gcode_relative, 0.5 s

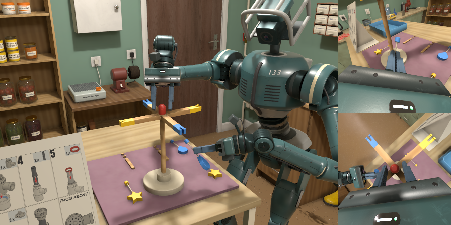R 597 -49 294, 42 39 -82, 68 -73 0, 40. L 516 30 140, 58 -78 -24, -80 -48 -36, 2. Base. Camera 1216 649 639, -63 -68 -36, -73 69 -1

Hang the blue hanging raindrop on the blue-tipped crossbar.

T1 G91 G1 X-4.3 Y-3.5 Z10.3 A0.0 B0.0 C0.0 S46.5
T2 G91 G1 X6.3 Y9.5 Z8.9 A-2.7 B-0.9 C1.5 S0.0
